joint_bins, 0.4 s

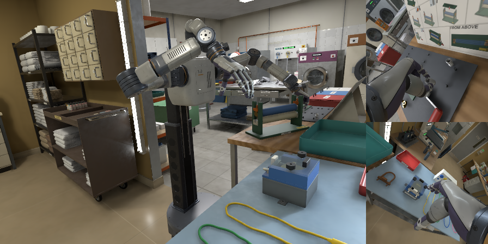R joints 88 72 -62 114 -104 86 -140, 518 -336 326, 0 0 -100, 100 0 0, 96, tips 15 -12 123, 21 106 124, 4 106 125, -13 107 122, -28 104 102. L joints -46 110 11 89 60 -46 92, 501 633 76, -1 0 -100, -53 -85 0, 5, tips 15 -33 124, 16 -61 125, 7 -45 63, -10 -42 56, -22 -42 51. Torso joints 733. Base. Camera 914 -1043 444, -66 70 -26, 74 67 -8

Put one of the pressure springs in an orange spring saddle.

129 126 128 129 127 130 130 255 128 128 128 128 128 128 128 128 128 128 128 128 128 128 128 126 128 128 126 129 130 127 0 128 128 128 128 128 128 128 128 128 128 128 128 128 128 128 128 128 128 128
